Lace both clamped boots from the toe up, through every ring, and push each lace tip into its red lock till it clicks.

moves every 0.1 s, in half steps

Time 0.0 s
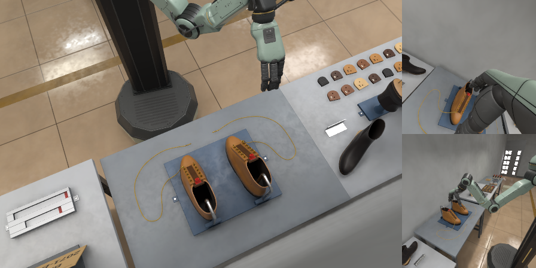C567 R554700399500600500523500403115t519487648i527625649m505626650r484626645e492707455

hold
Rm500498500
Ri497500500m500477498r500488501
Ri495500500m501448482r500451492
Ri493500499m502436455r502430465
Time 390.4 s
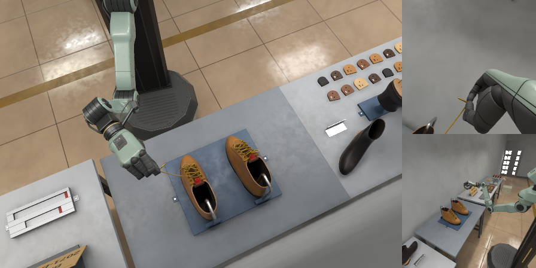C567 R467714316558566453529429435000t522548629i525565631m508553579r487551570e421770408

R492478497
R492480499
R496488498
hold
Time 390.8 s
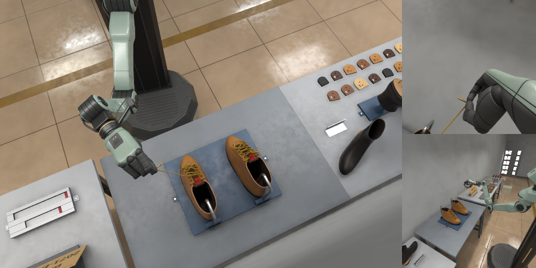C567 R465710316558566453529429435000t522548629i525565631m508553579r487551570e420767406

hold
hold
hold
R502518502498504502500
R506538503494506504500
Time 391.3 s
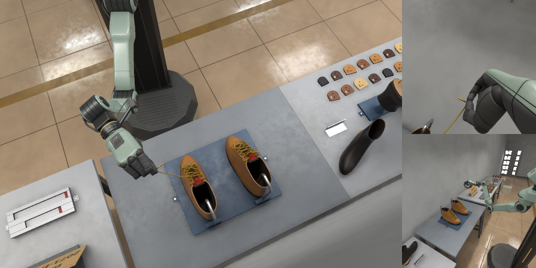C567 R465712316557566452528429435000t522548629i525565631m508553579r487551570e420768407

R510556505493508507500
R512568505493512509500
R517580507491514511500
R517590507489516511500
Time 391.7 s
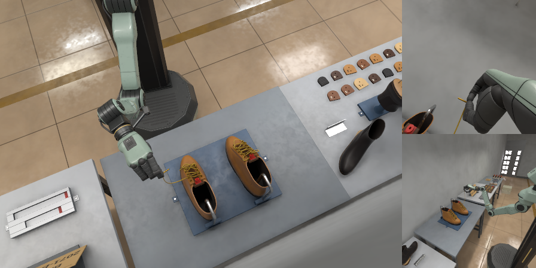C567 R468729317547566442527426438000t522548629i525565631m508553579r487551570e425780416

R519594506487518511500
R519596508487518513500
R521592508487518513500t501504498
R525582510487518511500
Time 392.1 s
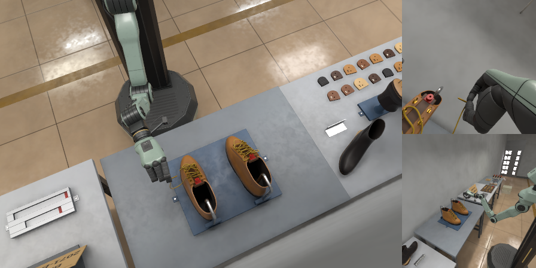C567 R472750318532564430526423442000t522548629i525565631m508553579r487551570e430795432

R535562515485520511500
R546544520483520513500
R552526526481520514500i501495497m500501499
R552510526483518511500i501496498r500500499
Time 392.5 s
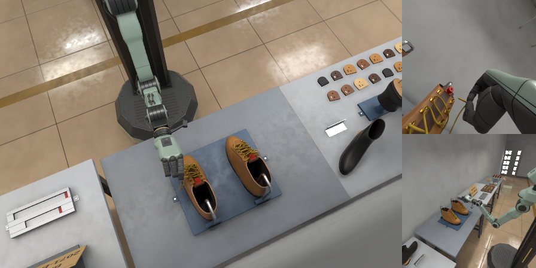C567 R481758322515556418525418449000t522548629i525565631m508553579r487551570e436803446

R544504522489512507500
R534504517494506503500
R525506510t500503498
R518508502m500500501r500500501
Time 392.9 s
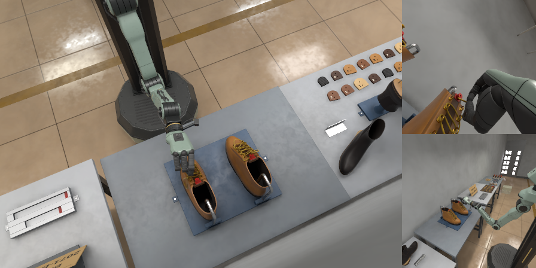C567 R488758325511553416525416451000t522548629i525565631m508554578r487551569e440804450

R512510495
R505510492
hold
R500502498
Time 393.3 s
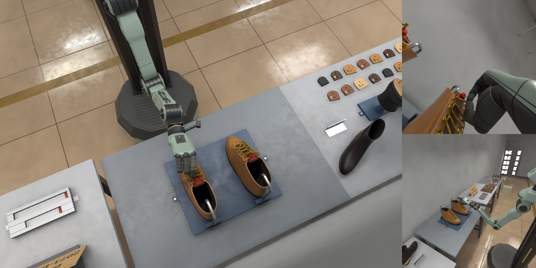C567 R489760324511553416525416451000t522548629i525564631m508554579r487551570e441804450

hold
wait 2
R500500500500498500500
R500500500502496498500
R504502500
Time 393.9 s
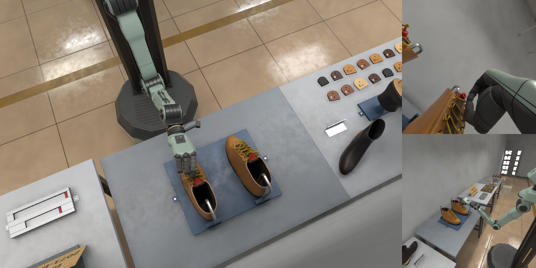C567 R490760324512553416525417451000t522548629i525564631m508554579r487551570e441804450

R508504501
R512506501502496496500
R510506499503490490500
R508504499505486488500
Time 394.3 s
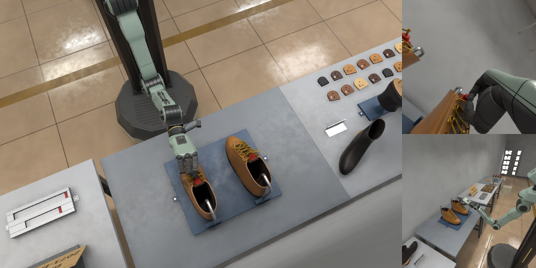C567 R492762324518554417524416451000t522548629i525564631m508554579r487551570e440804450

R506506499507484485500
R508506499507482483500
R508506499506480481500
R508504501507482483500
